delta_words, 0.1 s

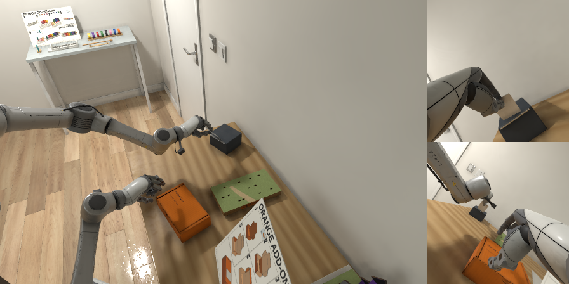R -246 789 631, 42 84 36, 63 -55 55, 38, tips 12 13 134, 16 88 135, 6 47 80, -11 44 71. L -48 762 949, 59 68 43, -55 73 -41, 0, tips 18 -45 133, 18 -57 135, 7 -49 68, -11 -46 60. Base. Camera 908, -3 66 75, 100 4 0

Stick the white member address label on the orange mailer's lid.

R right 0 close 1t500499500i500500500m500500500r500500500 L left 4 up 13 near 4 tipaway 0t500493498i501509497m500500500r500499500 B500500500
